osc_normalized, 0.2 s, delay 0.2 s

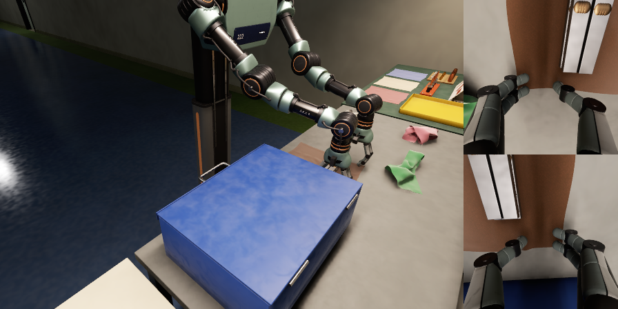R 595 -105 848, 2 3 -100, 100 0 2, 40, tips 0 -30 146, 12 27 147, -12 27 147. L 595 108 847, 2 -3 -100, -100 0 -2, 37, tips 0 28 146, 12 -26 147, -12 -26 147. Base. Camera 832 -923 1458, -56 64 -54, 75 66 0

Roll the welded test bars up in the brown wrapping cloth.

[-0.001, 0.001, -0.029, 0.000, 0.000, 0.000, 0.18, 0.000, 0.000, 0.000, 0.000, 0.000, 0.000, 0.000, 0.000, 0.000, -0.002, 0.000, -0.031, 0.006, 0.002, 0.000, 0.18, 0.000, 0.000, 0.000, 0.000, 0.000, 0.000, 0.000, 0.000, 0.000, 0.000, 0.000, 0.000]
